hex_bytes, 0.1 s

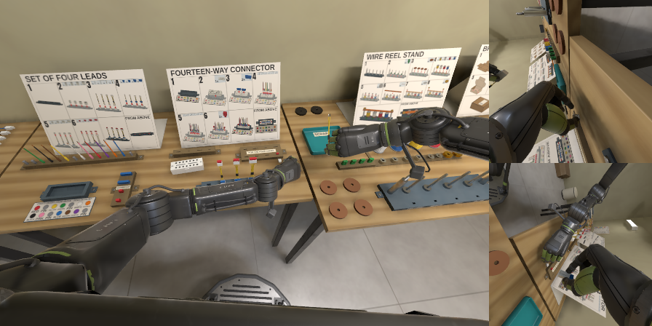R 262 447 394, -22 76 62, -94 -1 -33, 1, tips 16 35 124, 16 57 126, 6 45 63, -10 43 56, -22 42 51. L 145 599 435, -9 58 81, -99 0 -11, 9, tips 15 -30 124, 15 -64 125, 7 -43 74, -10 -40 66, -21 -39 59. Base. Head 3 53. Camera 1420, 0 80 60, 100 0 0

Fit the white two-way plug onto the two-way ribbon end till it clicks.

80B80D8028068257FAFFF800800800800800800800800800800800800800800800853811771800800800FBE800800800800800800800800800800800800800800800800800800800800
